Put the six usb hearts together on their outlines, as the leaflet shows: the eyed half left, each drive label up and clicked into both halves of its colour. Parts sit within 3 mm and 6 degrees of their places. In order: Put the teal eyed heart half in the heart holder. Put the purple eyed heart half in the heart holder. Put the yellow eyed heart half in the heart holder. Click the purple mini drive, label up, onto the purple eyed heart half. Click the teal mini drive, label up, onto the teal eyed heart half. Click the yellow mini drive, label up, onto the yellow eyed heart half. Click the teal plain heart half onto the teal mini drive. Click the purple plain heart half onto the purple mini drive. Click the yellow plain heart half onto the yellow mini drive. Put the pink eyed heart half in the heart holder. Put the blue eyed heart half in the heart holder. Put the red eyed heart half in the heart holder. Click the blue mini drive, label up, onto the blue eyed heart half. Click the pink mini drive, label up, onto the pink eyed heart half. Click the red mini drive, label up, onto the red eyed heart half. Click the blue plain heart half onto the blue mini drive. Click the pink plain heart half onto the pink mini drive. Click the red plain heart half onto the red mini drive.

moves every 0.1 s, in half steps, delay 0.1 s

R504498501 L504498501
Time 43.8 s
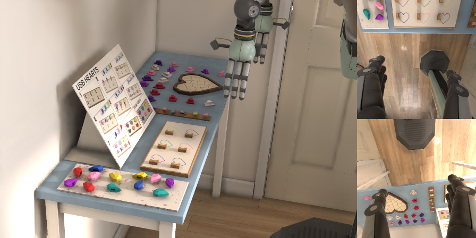C526 R581651706500600500472500404126t500425645i523574647m500574647r477574647e609571772 L553647614501600501528499596126t500576645i523426647m500426647r477426647e608552566

L504498501i500498499r500498499
Li500490495r500490495
R502500502 Li500486493r500486493
Li500480489r500480489
Li500484491r500484491
Li500487491r500487491
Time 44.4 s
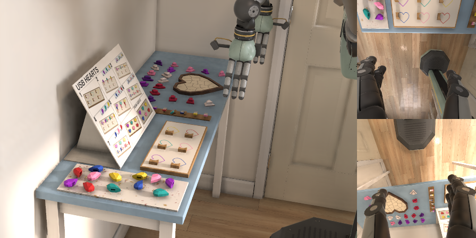C526 R581651706500600500472500404126t500425645i523574647m500574647r477574647e609571772 L553647614501600501528499596126t500576645i523409638m500426647r477409638e608552566

Li500491492r500491492
hold
hold
L502496502t500496500m500504500
L502492502t500493500m500508500
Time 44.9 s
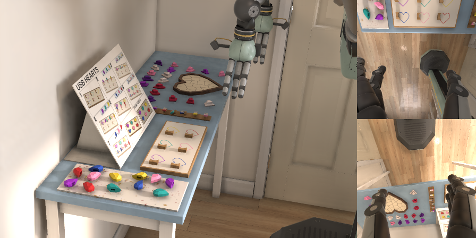C526 R581651706500600500472500404126t500425645i523574647m500574647r477574647e609571772 L553647614501600501528499596126t500576645i523398629m500426647r477398629e608552566

L504492501t500490500m500510500
L504494501t500489500m500510500
Lt500490500m500510500
Lt500492500m500511500
Lt500494500m500511500
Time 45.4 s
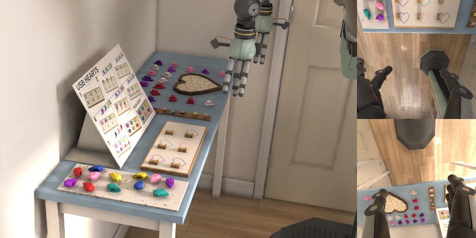C526 R581651706500600500472500404126t500425645i523574647m500574647r477574647e609571772 L553646614501600501528499596103t500562646i523398629m500441647r477398629e608552566

Lt500494500m500511500
Lt500494499m500511500
L506496501t500493499m500511500
Lt500492499m500510500
Lt500492500m500505500
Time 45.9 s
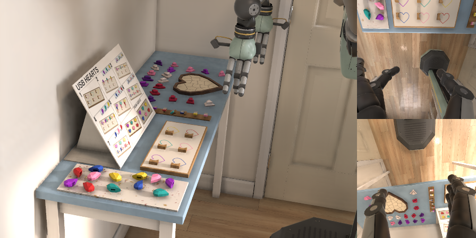C526 R581652706500600500472500404126t500425645i523574647m500574647r477574647e609571772 L553645614501600501528499596078t500553645i523398629m500457647r477398629e608552566

Lt500491500m500503500
Lt500491500
Lt500501500m500503500
Lt500493500i500501501m500518497r500501501
Lt500499500i500500501m500501500r500500501
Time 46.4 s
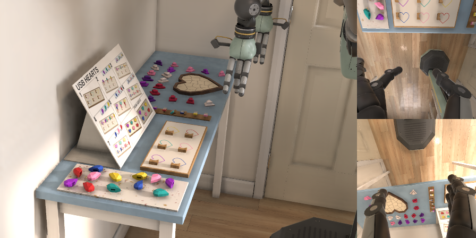C526 R581652706500600500472500404126t500425645i523574647m500574647r477574647e609571772 L553646614501600501528499596065t500545645i523398629m500462647r477398629e609552566

R504496501 L503496503t500496500m500497500
R504488501e500490500 L503488503t500496500m500493501e495490503
R504474501e498476500 L502474500t500497500m500495500e495476503
R503462503e498464500 L502460500m500498500e497462503
R503452503e500458500 L504450501e499456504
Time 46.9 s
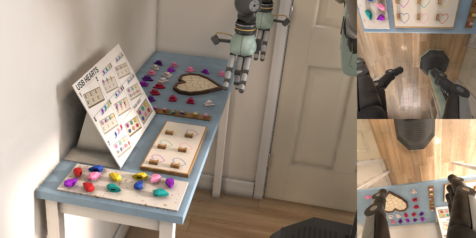C526 R581647706500600500472500404126t500425645i523574647m500574647r477574647e609568772 L553642614501600501528499596060t500540645i523398629m500463647r477398629e609549566

R502448500e500454498 L503446503e499454504
R502452500e500456498 L503450503e499456506
R502456500e500460500 L503456503e497458503
R503460503e498462500 L502460500e495460503
R503458503e498460500 L502458500e495458503
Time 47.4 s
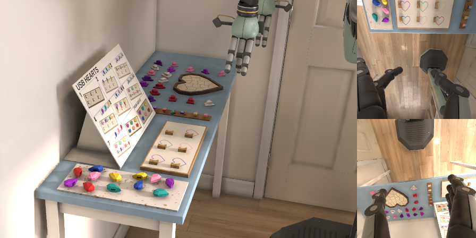C526 R581635706500600500472500404126t500425645i523574647m500574647r477574647e609556772 L553629614501600501528499596060t500540645i523398629m500462647r477398629e609537566

R504458501e498460500 L504458501e495458503
R504458501e498460500 L503458503e495458503
R504460501e498460500 L503458503e495458503
R502466500e498464500 L504464501e493460503
R502478500e496474499 L504476501e492470500
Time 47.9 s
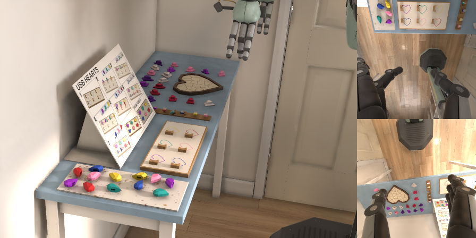C526 R581623706500600500472500404126t500425645i523574647m500574647r477574647e609544772 L553618614501600501528499596060t500540645i523398629m500462647r477398629e609526566

R503490503
hold
hold
hold
hold
B501501500
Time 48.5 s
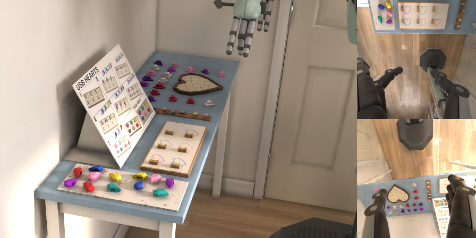C526 R581622706500600500472500404126t500425645i523574647m500574647r477574647e609541773 L553616614501600501528499596060t500540645i523398629m500462647r477398629e608522566

B504505501
B509512502
R498500498 B515521502
B521528503
B527535504
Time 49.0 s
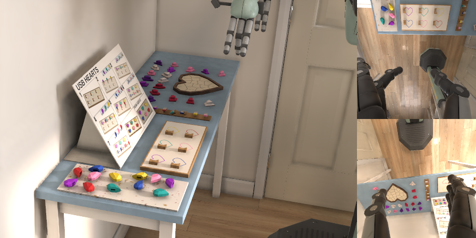C526 R577621703500600500472500404126t500425645i523574647m500574647r477574647e603541768 L550615611500600501528499596060t500540645i523398629m500462647r477398629e604522562

B531541505
B534546506
B537549507
B540552507
B540553506
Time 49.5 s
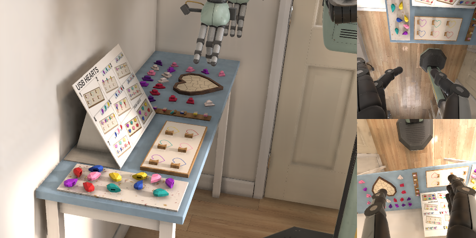C526 R552622682500600500474500403126t500425645i523574647m500574647r477574647e578541749 L527616590501600501526499597060t500540645i523398629m500462647r477398629e583522543

B541555506
B540554507
B539551507
B537549506
B533544505
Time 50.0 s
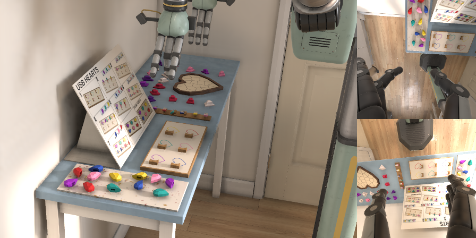C526 R522622656501600500477500403126t500425645i523574647m500574647r477574647e547541725 L499616563501600501524499597060t500540645i523398629m500462647r477398629e557522519

B530539505
B525533504
B520526504
B514518503
B508511501
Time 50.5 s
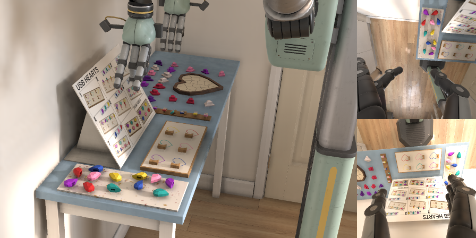C526 R502622639501600500478500402126t500425645i523574647m500574647r477574647e526541708 L481616545501600501522499598060t500540645i523398629m500462647r477398629e540522501

hold
hold
hold
hold
hold
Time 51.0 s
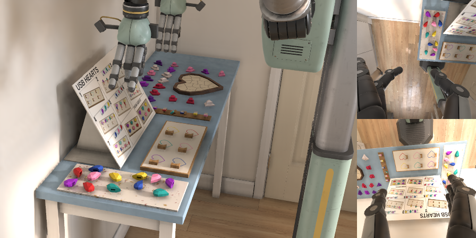C526 R501621637500600500478500402126t500425645i523574647m500574647r477574647e523541706 L479615544500600501522499598060t500540645i523398629m500462647r477398629e537522499

hold
hold
hold
hold
hold
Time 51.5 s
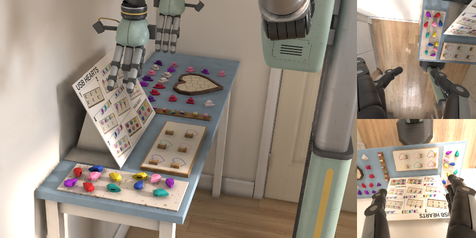C526 R500622636501600500478500402126t500425645i523574647m500574647r477574647e523541705 L479616543501600501522499598060t500540645i523398629m500462647r477398629e537522499

E496501
E476508
E446517
E418526
E403531
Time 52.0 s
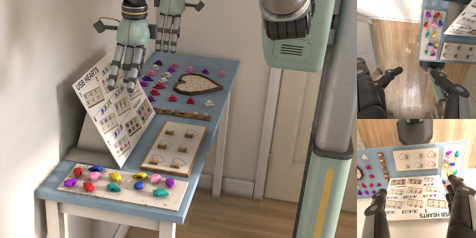C526 R500622636500600500478500402126t500425645i523574647m500574647r477574647e523541705 L479616543501600501522499598060t500540645i523398629m500462647r477398629e537522499

E410529
E436521
hold
hold
hold
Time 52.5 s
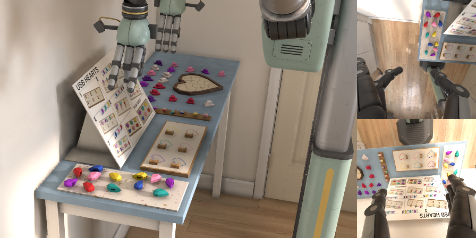C526 R500622637500600500478500402126t500425645i523574647m500574647r477574647e523541705 L479616543501600501522499598060t500540645i523398629m500462647r477398629e537522499

hold
hold
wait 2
R502500502
R501502506500496500500
R496506511498492500500
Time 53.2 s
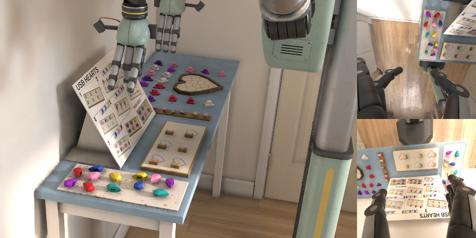C526 R500622637500600500479500402126t500425645i523574647m500574647r477574647e523541705 L479616543501600501522499598060t500540645i523398629m500462647r477398629e537522499

R493512516496486501500
R491518523496482501500
R488522527496478501500e500528529
R485528532495472503500e502536534
R484534539495468503500e507536539
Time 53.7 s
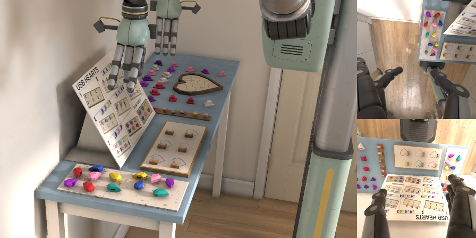C526 R497627642500600497496497400126t500425645i523574647m500574647r477574647e524545710 L479616543501600501522499598060t500540645i523398629m500462647r477398629e537522499

R486540544495464503500e512536542
R487544550495462505500e515542546
R490550556497460507500e517546547
R494556561497458507500e521548546
R498558564499456504500e523548546
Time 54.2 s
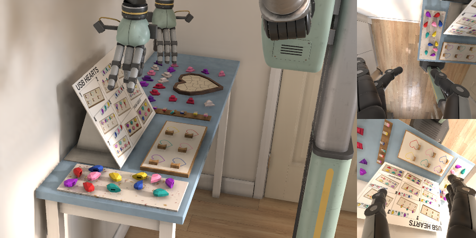C526 R492640655498600492531493405126t500425645i523574647m500574647r477574647e527556723 L479616543501600501522499598060t500540645i523398629m500462647r477398629e537522499

R503562567499456506500e529548547
R507566568501456506500e534548550
R514566571501454506500e537550543
R518564570503456505500e538544540
R524562568505458505500e540542538
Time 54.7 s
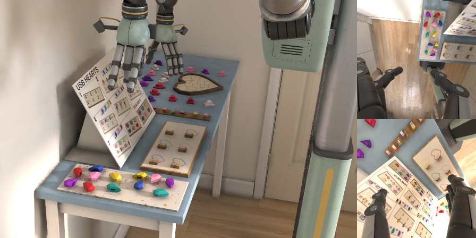C526 R493658674497600492568496427126t500425645i523574647m500574647r477574647e536569736 L479616543501600501522499598060t500540645i523398629m500462647r477398629e537522499

R530562567505458503500e541538538
R533558564506460501500e540534532 Le495498503
R534552560506464501500e539530526
R535548554506466501500e538526524
R536542549506470501500e536524521
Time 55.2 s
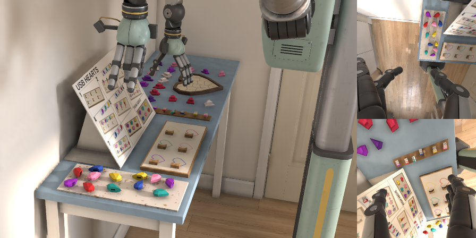C526 R501674691499600496590499457126t500425645i523574647m500574647r477574647e547579746 L479616543501600501522499598060t500540645i523398629m500462647r477398629e537522499

R532536542504474499500
R528528533504478499500
R522520526504484499500
R519514518502490500500
R511508512502494500500
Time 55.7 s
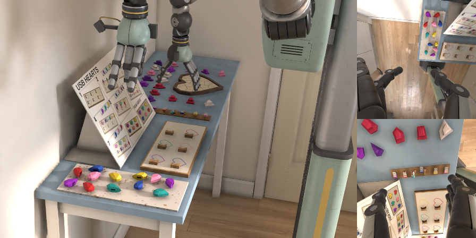C526 R509683701500600499597500477126t500425645i523574647m500574647r477574647e555583750 L479616543501600501522499598060t500540645i523398629m500462647r477398629e537522499

hold
hold
hold
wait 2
R504496499
hold
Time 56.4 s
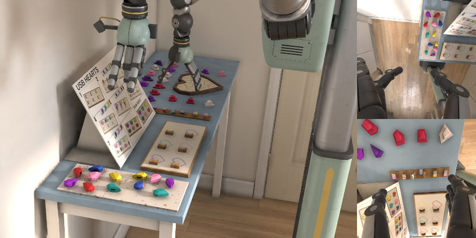C526 R510683702500600500598500479126t500425645i523574647m500574647r477574647e556584751 L479616543501600501522499598060t500540645i523398629m500462647r477398629e537522499

hold
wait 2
L501500496500498500500
L502500489500494502500
L502500483502488502500
L503500479502484502500e511506487
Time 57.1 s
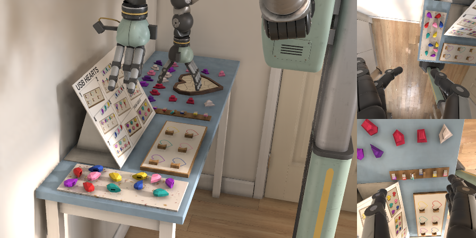C526 R510683702500600500598500479126t500425645i523574647m500574647r477574647e557584751 L479616542500600501519499598060t500540645i523398629m500462647r477398629e538523498

L502500473505480503500e517508484
L503504467505476503500e521514477
L504508462505472503500e521520475
L505510460507468503500e524524472
L507514459509464502500e527530467
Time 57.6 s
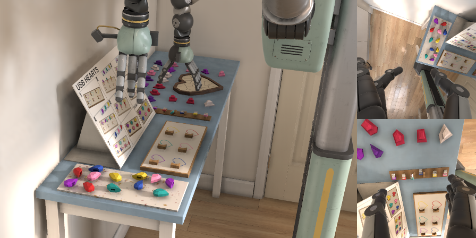C526 R510683702500600500598500479126t500425645i523574647m500574647r477574647e557584751 L479618534497600506496494600060t500540645i523398629m500462647r477398629e543527492

L509520459511462502500e527536465
L510528463510460500500e525542466
L511534467512458499500e521548468
L513538475512460497500e521554466
L512544483513460495500e513560468
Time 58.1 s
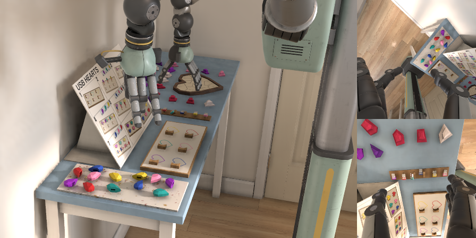C526 R510683702500600500598500479126t500425645i523574647m500574647r477574647e557584751 L480625524493599515460483590060t500540645i523398629m500462647r477398629e552538482

L513550493515460493500e508566472
L511554504516460490500e502572475
L512558516516462490500e496576481
L510560526514466489500e490572484
L507558537513470487500e477574491
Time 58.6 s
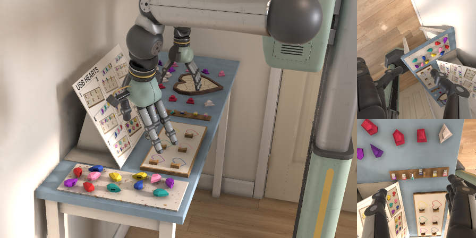C526 R510683702500600500598500479126t500425645i523574647m500574647r477574647e557584751 L483640525494596527429477566060t500540645i523398629m500462647r477398629e554557475

L504556546511472485500e467576497
L502554555509476486500e460572503
L500550564507478486500
L501544567505482485500
Re496500499 L503540567503484485500e443550519
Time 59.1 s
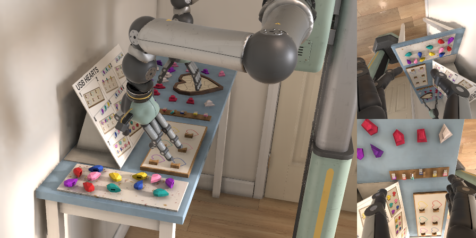C526 R510683702500600500598500479126t500425645i523574647m500574647r477574647e557584751 L483655539500594535412483545060t500540645i523398629m500462647r477398629e546575474

L499536568499486488500e440540524
L496528564495488489500e435530529
L499524558491490490500e437520531
L498518552488492492500e436510535
L498514546487492495500e439502537
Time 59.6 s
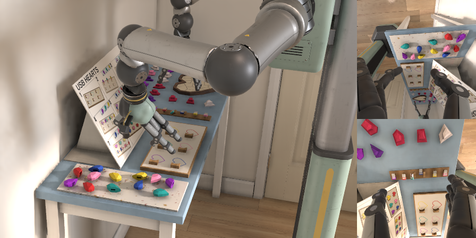C526 R510683702500600500598500479126t500425645i523574647m500574647r477574647e557584751 L482664556507594532406496535060t500540645i523398629m500462647r477398629e530585481

L494512538487492497500e441496538
L492508528485494499500e447492537
L493506522484494502500e451484536
L491502514482494502500e457478535
L490498509484494504500e457478535
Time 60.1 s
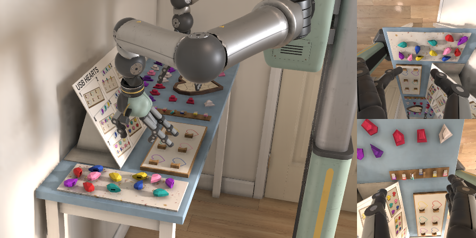C526 R510683702500600500598500479126t500425645i523574647m500574647r477574647e557584751 L480667565507598519404502528060t500540645i523398629m500462647r477398629e516583490

L489498505484494504500e464476531
L490498500485494506500e470474530
L489494498487496505500e475480526
L489494498489496505500e478482521
L493496495491496504500e483482522
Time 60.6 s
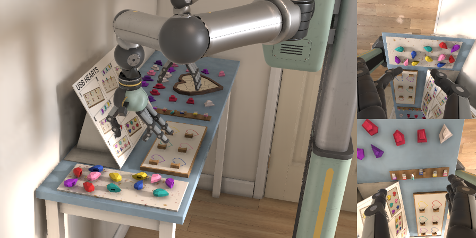C526 R510683702500600500598500479126t500425645i523574647m500574647r477574647e557584751 L476667565503600505403502523060t500540645i523398629m500462647r477398629e507576498

L493494495493498504500
L495496497495498503500
hold
L502498500
hold
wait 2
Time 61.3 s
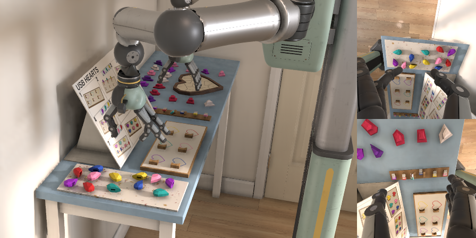C526 R510683702500600500598500479126t500425645i523574647m500574647r477574647e557584751 L474666564500600500402500521060t500540645i523398629m500462647r477398629e505574501

hold
L502498498
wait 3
Ri500502499r500502499
Ri500510496r500510496
Ri500517491r500517491
Ri500516491r500516491
Ri500516490r500516490
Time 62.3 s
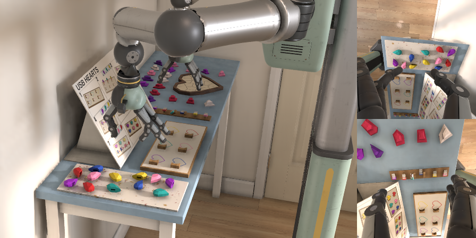C526 R510683702500600500598500479126t500425645i523582643m500574647r477582643e557584751 L474666564500600500402500521060t500540645i523398629m500462647r477398629e505574501

Ri500515489r500515489
hold
hold
hold
Rt500504500m500497500 L510510500500510500500t500497500m500503500e497490505
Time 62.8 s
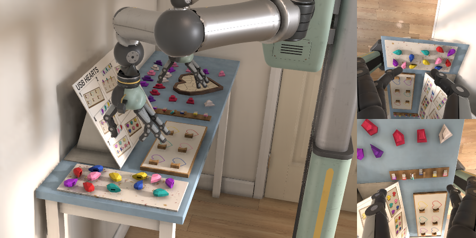C526 R510683702500600500598500479126t500424645i523601630m500574647r477601630e557584751 L474666564500600500402500521060t500540645i523398629m500462647r477398629e505574501

Rt500507500m500493500 L518522498498520500500t500493500m500507500e495484505
Rt500510500m500490500 L530536497498536500500t500490500m500510500
Rt500511500m500490500 L543554498500552498500m500507500
Rt500510500m500490500 L554574496499566496500t500491498i500501501m500513497r500501501
Rt500508500m500489500 L560584494497574497500t500499500i500500499m500501500r500500499
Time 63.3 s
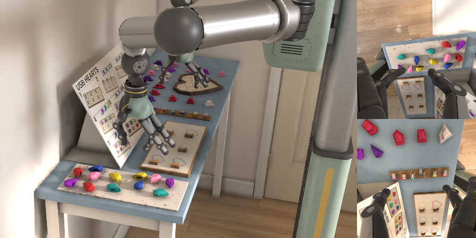C526 R510683702500600500598500479112t500434645i523602629m500564647r477602629e557584751 L480674564501600499411501546045t500533645i523398630m500470647r477398630e504574501

Rt500506499m500489499 L561588496498574498500t500497500m500502501
Rt500505499m500489499 L555584498498568498500t500493499i500500499m500508499r500500499
Rt500506499m500490499 L547572497498556498500t500482495i500501501m500526491r500501501
Rt500507500m500489495 L532554497498542500500t500498500i500496497m500499500r500496497
Rt500508500m500489491 L520536497500524500500m500492502
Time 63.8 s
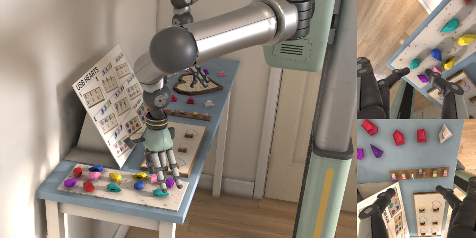C526 R510683702500600500598500479086t500444645i523602629m500548646r477602629e557584751 L495697563502600495457505590024t500524644i523402633m500483644r477402633e502585504

Rt500509500m500489487 L512520499500510500500
Rt500509497m500490489 L504508499i500497497r500497497
Rt500509494m500490493
Rt500509491m500489497 L502498500
Rt500509488 Li500496497r500496497
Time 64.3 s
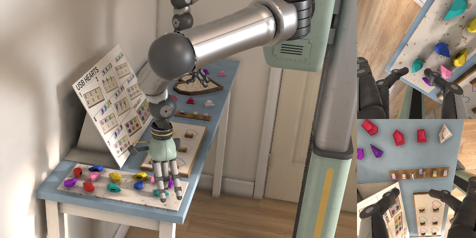C526 R510683702500600500598500479058t500455643i523602629m500531632r477602629e557584751 L497703562501600495468505595033t500526645i523400631m500475646r477400631e502588505

Rt500510488
Rt500510492m500497499 Lt500501500i500497497r500497497
Rt500508496 Li500499499r500499499
Rt500507500
Rt500506500
